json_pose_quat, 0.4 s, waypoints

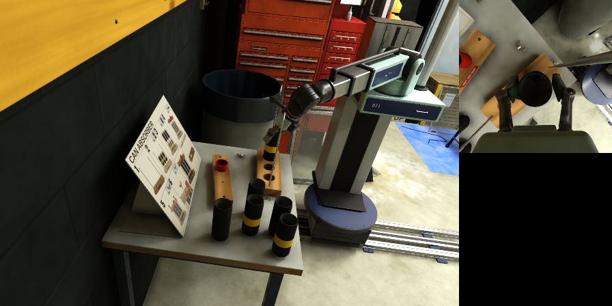R 440 -526 132, -28 -36 -89, -79 61 0, 62. Camera 1521 -625 731, -84 -5 -54, -12 99 9
{"arm": {"position": [0.440, -0.526, 0.132], "rotation": [0.209, 0.428, -0.873, 0.103], "gripper": 0.062}}

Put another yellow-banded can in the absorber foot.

{"arm": {"position": [0.441, -0.524, 0.145], "rotation": [0.208, 0.430, -0.873, 0.098]}}
